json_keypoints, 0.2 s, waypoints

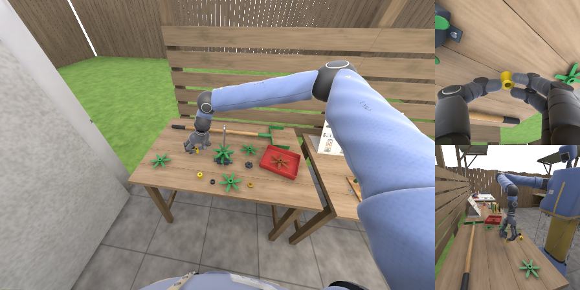R 753 141 66, 23 25 -94, -40 91 14, 15, tips 0 -21 159, 15 16 161, -15 16 161. Base. Head 1 43. Camera 141 0 684, 73 2 -69, 2 -100 0
{"arm": {"points": [725.4, 111.1, 179.0, 760.4, 124.8, 63.7, 746.5, 156.5, 68.6], "thumb": [0.0, -21.1, 158.5], "index": [15.2, 16.3, 160.8], "middle": [-15.2, 16.4, 160.9]}, "base": [0.0, 0.0, 0.000], "head": [0.022, 0.750]}

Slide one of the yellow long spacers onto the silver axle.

{"arm": {"points": [722.4, 69.8, 269.0, 751.1, 93.4, 154.5, 741.1, 111.1, 157.5], "thumb": [0.0, -14.5, 155.0], "index": [15.2, 9.1, 157.4], "middle": [-15.2, 9.2, 157.5]}, "head": [0.020, 0.751]}
